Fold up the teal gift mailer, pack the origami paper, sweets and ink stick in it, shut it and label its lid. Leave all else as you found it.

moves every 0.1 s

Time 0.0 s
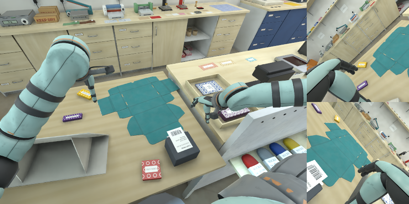C547 R553621350500600500455500589081t513490603i518589604m503590605e617539295 L448586345500600500545500411081t513510603i518411604m503411605e417580275 E473544

R500498498 L500498498
E508499
E527497
E556494
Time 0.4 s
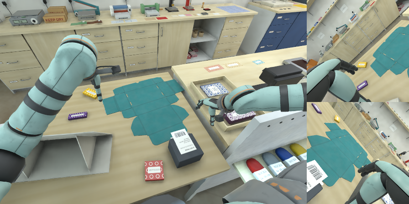C546 R560621346500600500461500592081t513490603i518589604m503590605e621539287 L455586348500600500539500408081t513510603i518411604m503411605e420580280 E477544

E587491
E615489
E636487
E649485
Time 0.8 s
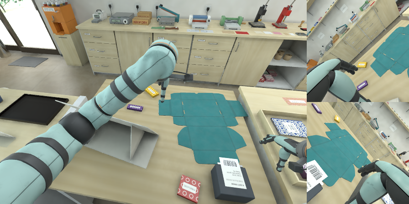C544 R609622302500600500511500599081t513490603i518589604m503590605e633540220 L518587354500600500489500401081t513510603i518411604m503411605e454581312 E506541

E654484
E650485
E636487
L498499500 E614489
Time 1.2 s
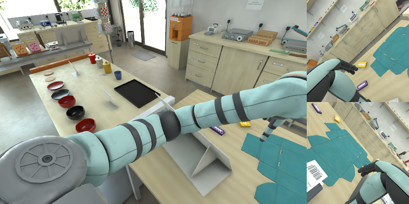C539 R630624221500600500569500573081t513490603i518589604m503590605e600542142 L590588318500600500431500427081t513510603i518411604m503411605e513583322 E543537

E585491
E552494
hold
hold
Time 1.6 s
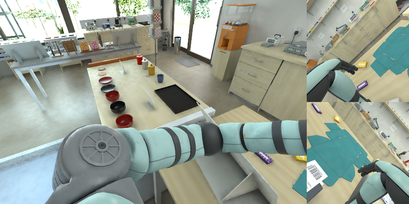C537 R625624191500600500583500555081t513490603i518589604m503590605e578542121 L608589295500600500417500445081t513510603i518411604m503411605e534584317 E557535

hold
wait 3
E501500
E515500
E542500
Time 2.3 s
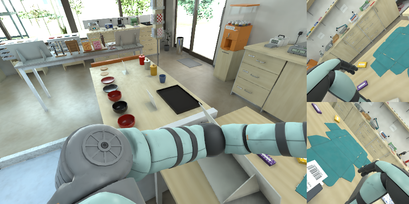C537 R624625188500600500585500553081t513490603i518589604m503590605e575542119 L609589292500600500415500447081t513510603i518411604m503411605e536584316 E558535

E573500
E592500
E591500
E569500
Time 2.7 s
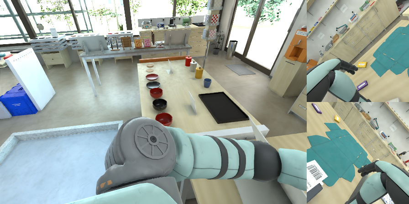C536 R602625148500600500598500521081t513490603i518589604m503590605e532543100 L624590251500600500402500479081t513510603i518411604m503411605e564584298 E578535

hold
hold
hold
hold
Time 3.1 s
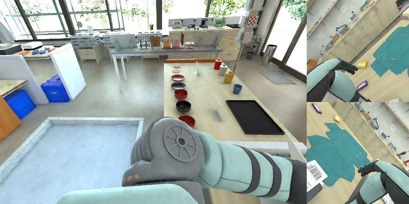C536 R590625135500600500600500507081t513490603i518589604m503590605e515543097 L626590234500600500400500493081t513510603i518411604m503411605e573584289 E586535

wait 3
E496500
E484500
E464500
E441500
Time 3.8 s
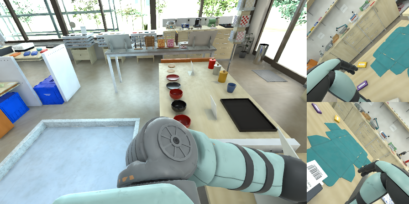C536 R596625141500600500599500514081t513490603i518589604m503590605e523543098 L625590242500600500401500487081t513510603i518411604m503411605e569584294 E582535

E418500
E397500
E377500
E360500
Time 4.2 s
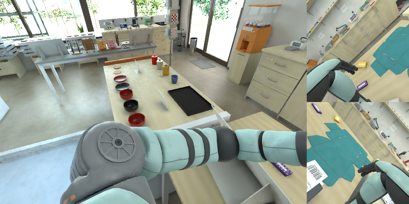C537 R624625188500600500585500553081t513490603i518589604m503590605e575542119 L609589292500600500415500447081t513510603i518411604m503411605e537584316 E558535

E345500
E334500
E326500
E322500
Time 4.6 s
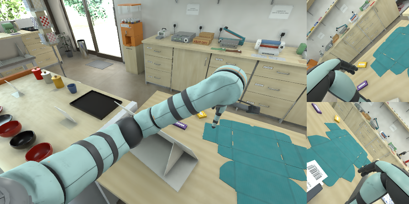C538 R621624279500600500529500596081t513490603i518589604m503590605e629542195 L541589348500600500471500404081t513510603i518411604m503411605e471583318 E517535

E321500
E324500
E331500
E341500
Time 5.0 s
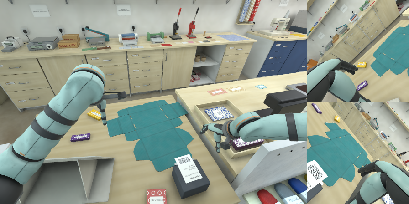C538 R550624350500600500453500588081t513490603i518589604m503590605e615542296 L445589342500600500547500412081t513510603i518411604m503411605e416583271 E472535

E354500
E369500
E388500
E409500
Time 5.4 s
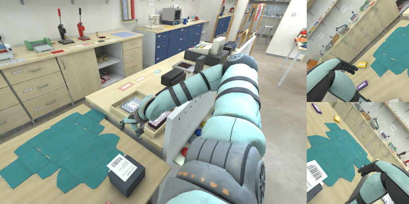C537 R472625357500600500411500545081t513490603i518589604m503590605e556542350 L390589290500600500589500455081t513510603i518411604m503411605e407584216 E437535

E433500
E457500
hold
hold
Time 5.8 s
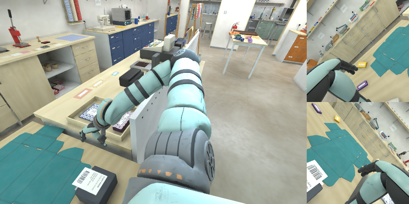C537 R442625346500600500403500523081t513490603i518589604m503590605e526543360 L379589262500600500597500477081t513510603i518411604m503411605e413584194 E423535

hold
hold
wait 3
E508504
E531515
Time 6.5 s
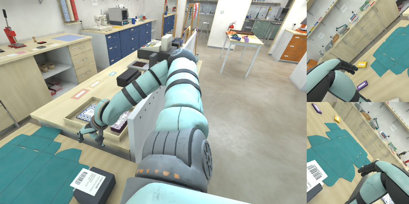C537 R442625346500600500403500523081t513490603i518589604m503590605e525542360 L379589262500600500597500477081t513510603i518411604m503411605e413584194 E423536

E564529
E596543
E617553
E623555
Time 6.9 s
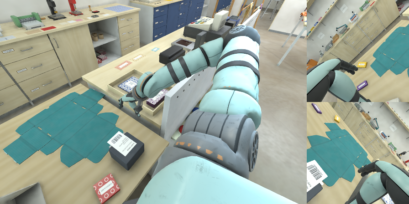C547 R486621360500600500417500555081t513490603i518589604m503590605e569539344 L398586304500600500583500445081t513510603i518411604m503411605e406580228 E444545

E611550
E584537
hold
hold
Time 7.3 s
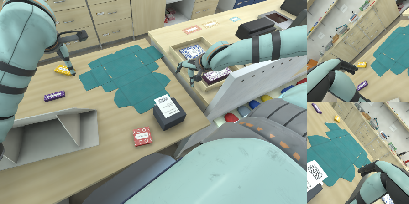C558 R539618357500600500445500584081t513490603i518589604m503590605e609535310 L435582341500600500554500416081t513510603i518411604m503411605e413577268 E467555

hold
hold
hold
hold
hold
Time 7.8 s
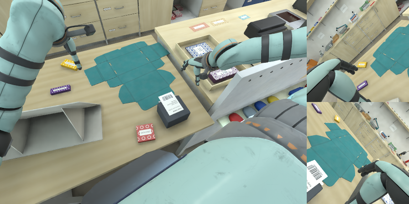C559 R542617356500600500448500585081t513490603i518589604m503590605e611535307 L438582343500600500552500415081t513510603i518411604m503411605e413577270 E468556

Re503506498
Re510524492
Re515542486
Re513552483
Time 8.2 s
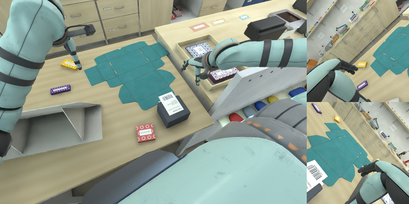C559 R542617356500600500448500585081t513490603i518589604m503590605e615545303 L438582343500600500552500415081t513510603i518411604m503411605e414577270 E468556

Re508556483
Re502558483
Re496559483
Re489560484
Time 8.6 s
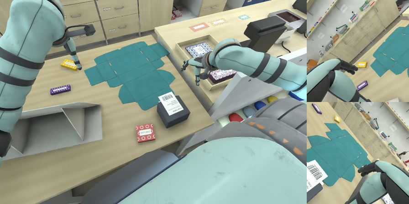C559 R542617356500600500447500585081t513490603i518589604m503590605e616571296 L438582343500600500552500415081t513510603i518411604m503411605e413576270 E468556

R499498499e482559485
Re475557486
Re468555487
Re462551489
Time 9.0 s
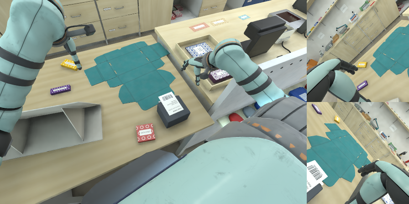C559 R542617356499600500447500585081t513490603i518589604m503590605e606596289 L438582343500600500552500415081t513510603i518411604m503411605e413577270 E468556

Re456547491
Re451542494
Re464527497
hold
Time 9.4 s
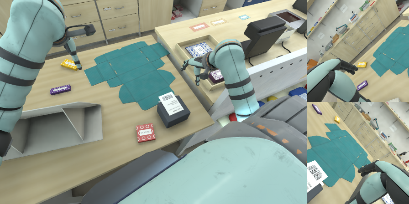C559 R542617356499600500447500585081t513490603i518589604m503590605e587614286 L438582343500600500552500415081t513510603i518411604m503411605e414577270 E468556

hold
R499499497500499499500
R491500490500494500500
R483501482501488500500
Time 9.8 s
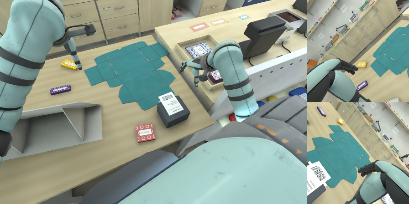C559 R539618354500600500442500581081t513490603i518589604m503590605e587614285 L438582343500600500552500415081t513510603i518411604m503411605e413577270 E468556

R478501477500484500500e497503494
R475501474500482500500e496504496
R474503474500482500500e497503496
R474504474499482500500e496503497
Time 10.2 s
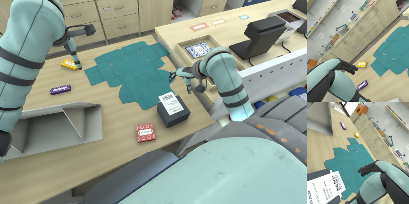C559 R529620343501600500422500563081t513490603i518589604m503590605e586615283 L438582343500600500552500415081t513510603i518411604m503411605e414577270 E468556

R475506475500482501500e494504496
R475510474500481501500e492506494
R474512474499482500500e491506494
R474512474499482500500e490505495
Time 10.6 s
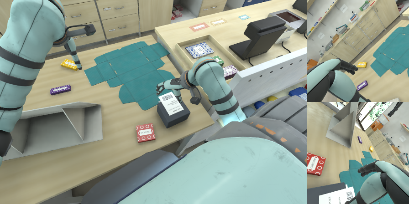C559 R517625332501600500408501539081t513490603i518589604m503590605e582618280 L438582343500600500552500415081t513510603i518411604m503411605e414577270 E468556

R474512474500482501500e489506495
R475512474500482501500e489506496
R475512474500482500500e488505498
R475511475500482500500e488505499
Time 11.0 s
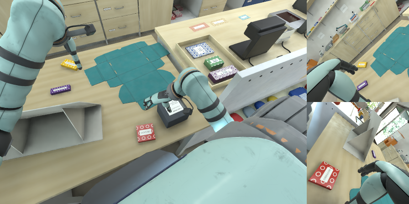C559 R506631321500600501401500511081t513490603i518589604m503590605e578620278 L438582343500600500552500415081t513510603i518411604m503411605e414576270 E468556

R475511475499482500500e487505500
R476512475499482500500e486505500
R479517478500485501500
R483523482500488501500
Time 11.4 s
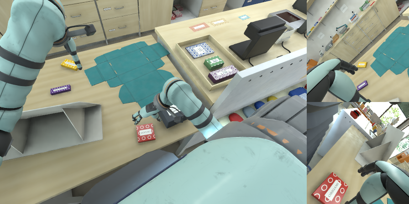C559 R496639311500600500401500486081t513490603i518589604m503590605e572623276 L438582343500600500552500415081t513510603i518411604m503411605e414577270 E468556

R491525489500493500500
R498523496
R500513499
Re497501496
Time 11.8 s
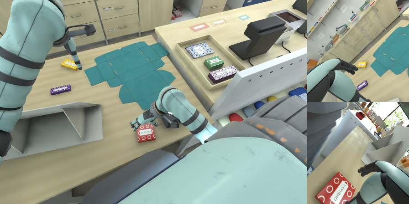C559 R495647310500600500402500482081t513490603i518589604m503590605e570624272 L438582343500600500552500415081t513510603i518411604m503411605e414577270 E468556

hold
hold
hold
hold
R500497499
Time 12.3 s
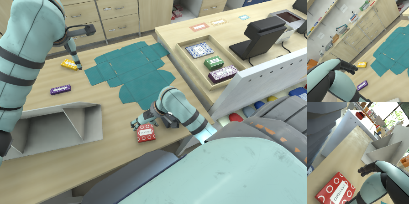C559 R495647310500600500402500482081t513490603i518589604m503590605e570624271 L438582343500600500552500415081t513510603i518411604m503411605e414576270 E468556

R500497498
hold
hold
hold
R499509499
